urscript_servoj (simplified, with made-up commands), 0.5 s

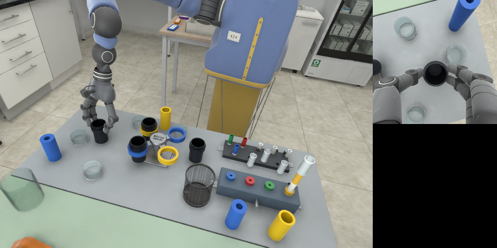R joints 119 48 -124 105 -67 1 -116, 828 -365 971, 26 -5 -97, -17 -99 0, 51, tips 0 -37 176, 15 36 178, -15 37 178. Torso joints 647. Base. Camera 1322 143 1549, -73 -25 -64, -39 92 9
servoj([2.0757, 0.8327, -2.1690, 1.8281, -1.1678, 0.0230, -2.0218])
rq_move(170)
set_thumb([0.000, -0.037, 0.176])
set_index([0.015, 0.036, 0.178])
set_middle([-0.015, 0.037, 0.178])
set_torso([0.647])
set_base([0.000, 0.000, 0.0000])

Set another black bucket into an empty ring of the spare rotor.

servoj([2.1719, 0.8115, -2.1375, 1.8423, -1.2402, 0.1115, -2.0088])
rq_move(194)
set_thumb([0.000, -0.019, 0.171])
set_index([0.015, 0.021, 0.175])
set_middle([-0.015, 0.023, 0.175])
set_base([0.000, 0.000, 0.0003])
